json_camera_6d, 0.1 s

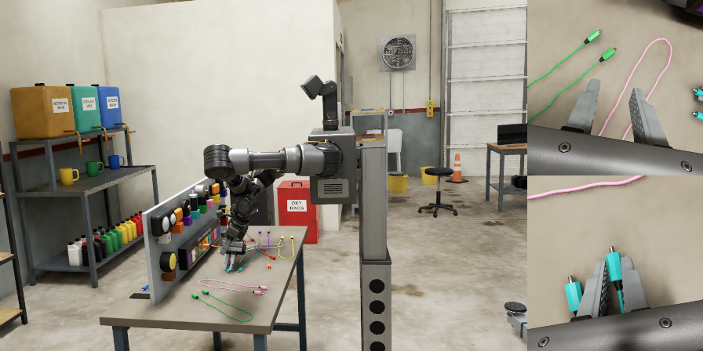R -157 419 2088, -18 89 -41, -92 -1 38, 15. L -156 296 1834, -45 86 23, 15 -18 97, 33. Base. Camera 1584, -5 -98 -17
{"right": {"position": [-0.157, 0.419, 2.088], "rotation": [-0.336, -0.451, -0.827, -0.923, -0.014, 0.384], "gripper": 0.015}, "left": {"position": [-0.156, 0.296, 1.834], "rotation": [-0.881, -0.471, 0.050, 0.151, -0.180, 0.972], "gripper": 0.033}, "base": [0.000, 0.000, 0.000]}

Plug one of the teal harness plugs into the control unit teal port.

{"right": {"position": [-0.156, 0.394, 2.082], "rotation": [-0.345, -0.436, -0.831, -0.920, -0.017, 0.391], "gripper": 0.007}, "left": {"position": [-0.156, 0.296, 1.834], "rotation": [-0.880, -0.473, 0.048, 0.150, -0.181, 0.972], "gripper": 0.033}, "base": [0.000, 0.000, 0.000]}
